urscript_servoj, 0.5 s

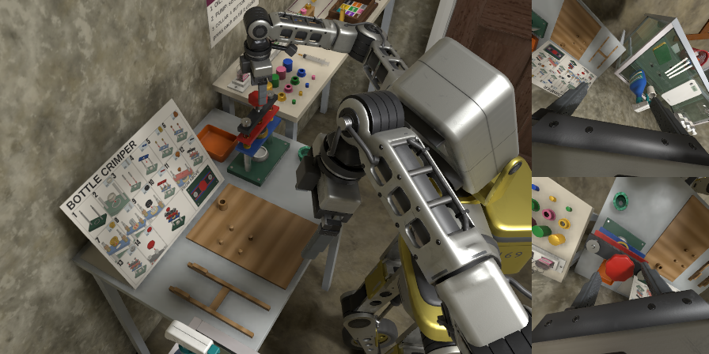R joints 52 81 -36 94 85 -106 -4, 383 -489 1065, 0 0 -100, -23 97 0, 70. L joints -19 147 73 101 136 -97 64, 316 119 1349, 29 0 -96, 0 100 -1, 110. Torso joints 463. Base. Camera 386 533 1953, -1 -63 -78, -100 3 0
servoj([0.8989, 1.4134, -0.6204, 1.6396, 1.4844, -1.8567, -0.0713]) # right
rq_move(93) # right
servoj([-0.3255, 2.5617, 1.2786, 1.7627, 2.3799, -1.6907, 1.1213]) # left
rq_move(0) # left
set_torso([0.463])
set_base([0.000, 0.000, 0.0000])

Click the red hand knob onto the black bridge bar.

servoj([0.8794, 1.6794, -0.5888, 1.9542, 1.7444, -1.8136, 0.0945]) # right
servoj([-0.3263, 2.5626, 1.2783, 1.7619, 2.3795, -1.6903, 1.1209]) # left
set_base([0.000, 0.000, 0.0001])
